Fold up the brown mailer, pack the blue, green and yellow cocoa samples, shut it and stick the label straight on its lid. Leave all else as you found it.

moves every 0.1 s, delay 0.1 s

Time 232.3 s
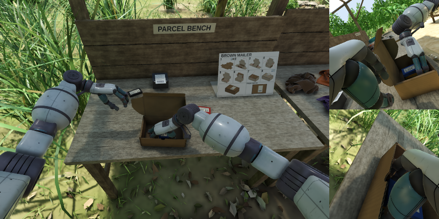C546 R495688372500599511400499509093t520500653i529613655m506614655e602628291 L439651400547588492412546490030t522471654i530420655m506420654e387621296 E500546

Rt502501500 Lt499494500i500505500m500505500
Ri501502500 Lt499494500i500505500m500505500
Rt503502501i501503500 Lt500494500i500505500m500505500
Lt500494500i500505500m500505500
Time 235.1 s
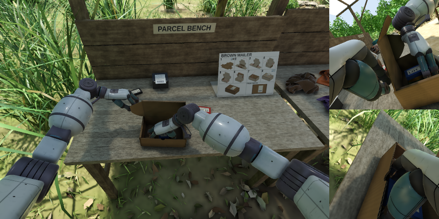C546 R495688372500599510400499509093t522501653i530614655m506614655e602628290 L456659398554584499416554490000t521450653i530435655m506436654e394631289 E500546

L513503478506496488500
Ri499505499 L519503482504496488500
L522504487502495490500
L525503492501492493500
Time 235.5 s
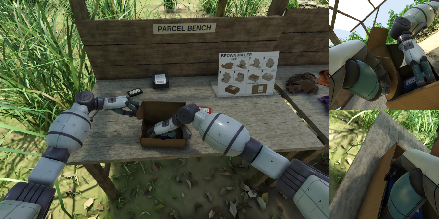C546 R495688372500599510400499509093t521501653i530614654m506614655e602627291 L462659390566575509426567490000t521450653i530436654m506436654e396641277 E500546

L526503497501489495500
L528503501500487497500t500497499
Ri500505500 L528502506500487499500
L523502511500489500500
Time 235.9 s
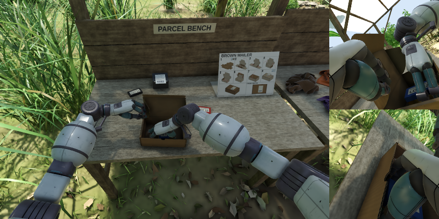C546 R495688372500599511400499508093t521501653i529615654m506614655e602627291 L472659389568571520432571479000t521450653i530435654m506438653e401648267 E500546

L519503515500493500500
L514503517500495500500m500499501
L511502516500497500500
L507503510500498500500
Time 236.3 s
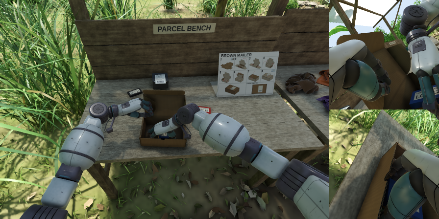C546 R495688372500599511400499509093t521501653i530615655m506614655e602627291 L479659394565571527435571473000t521450653i530435654m506438653e406649268 E500546

L502500502499499501500e496499499
L496495489498498504500e483499488
L489489479497497507500e471497480
L475486474495495509500
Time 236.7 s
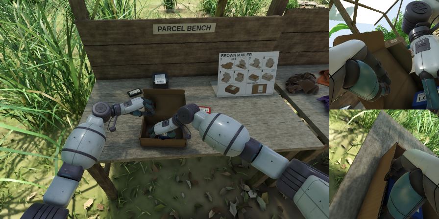C546 R495688372500599510400499509093t522502653i530615655m506614655e602627290 L479658392562573527433568470000t521450653i530435654m506438653e400649264 E500546

Rt503502501 L462484474494494510500
L451485477493493511500i500502499
L447487480493493511500
L447487484493494510500
